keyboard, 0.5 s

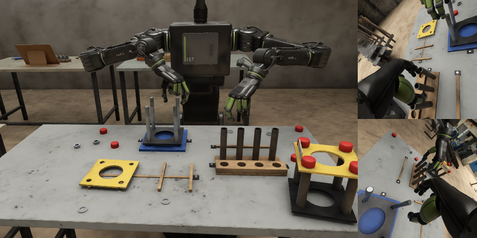R -27 349 1012, -3 100 -8, 95 0 -32, 55, tips 15 12 124, 24 82 125, 7 82 125, -10 41 66, -22 39 59. L 205 384 930, 2 100 -3, 84 0 54, 54, tips 15 -12 124, 24 -81 125, 6 -81 125, -10 -40 66, -21 -39 59. Base. Camera 1359, -1 39 92, 100 3 0

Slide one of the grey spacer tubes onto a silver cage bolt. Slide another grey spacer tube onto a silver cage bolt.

R> d97 f22 s57 i2 e13 l1 x1 L> d62 f17 s37 i1 q13 j1
